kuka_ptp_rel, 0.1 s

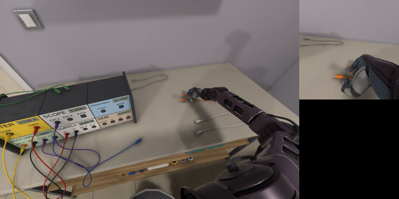R joints 13 67 -21 79 80 -33 32, 514 -435 830, 27 48 -84, 87 -49 0, 10, tips 15 23 91, 14 56 92, 5 36 62, -8 34 55, -18 33 50. Torso joints 641. Base. Head -22 47. Camera 124 -33 1363, 64 -25 -73, -37 -93 0

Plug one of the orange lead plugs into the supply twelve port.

PTP_REL {A1 0.44, A2 -1.31, A3 -0.47, A4 -0.46, A5 -2.54, A6 0.23, A7 1.93}
